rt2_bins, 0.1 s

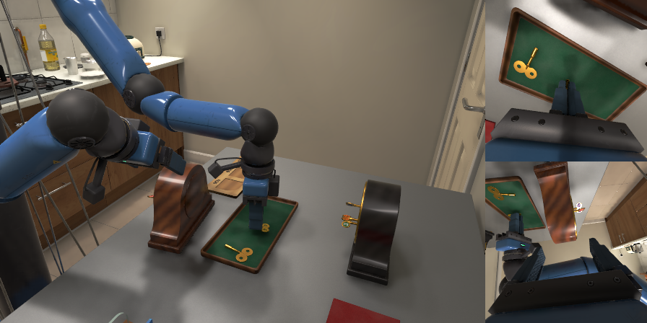R 491 4 198, -10 76 -65, -99 -13 0, 86. L 647 125 32, 0 0 -100, -30 96 0, 6. Base. Camera 892 -471 493, -38 82 -44, 91 42 0

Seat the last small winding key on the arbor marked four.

0 128 128 128 128 128 128 21 130 128 128 128 128 167 255 128 128 128
